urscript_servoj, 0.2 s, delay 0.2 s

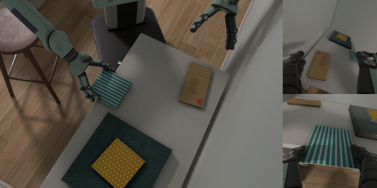R joints 77 56 47 122 -20 3 3, 546 -313 17, 55 53 -64, 73 -68 7, 141, tips 0 -83 178, 15 74 180, -15 86 178. L joints 17 19 2 140 -49 -43 127, 570 166 240, 68 -57 -46, -45 -82 34, 152, tips 0 92 177, 15 -91 178, -15 -91 178. Torso joints 494. Camera 1111 -372 1150, -37 17 -91, 30 95 6
servoj([1.3502, 0.9822, 0.8266, 2.1302, -0.3529, 0.0465, 0.0584]) # right
rq_move(20) # right
set_thumb([0.000, -0.083, 0.178]) # right
set_index([0.015, 0.074, 0.180]) # right
set_middle([-0.015, 0.086, 0.178]) # right
servoj([0.2995, 0.3352, 0.0380, 2.4398, -0.8639, -0.7587, 2.2245]) # left
rq_move(0) # left
set_thumb([0.000, 0.092, 0.177]) # left
set_index([0.015, -0.091, 0.178]) # left
set_middle([-0.015, -0.091, 0.178]) # left
set_torso([0.494])

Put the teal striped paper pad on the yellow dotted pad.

servoj([1.2644, 0.8664, 0.8849, 2.0980, -0.2699, 0.0959, 0.1375]) # right
rq_move(44) # right
set_thumb([0.000, -0.062, 0.182]) # right
set_index([0.015, 0.060, 0.182]) # right
set_middle([-0.015, 0.063, 0.183]) # right
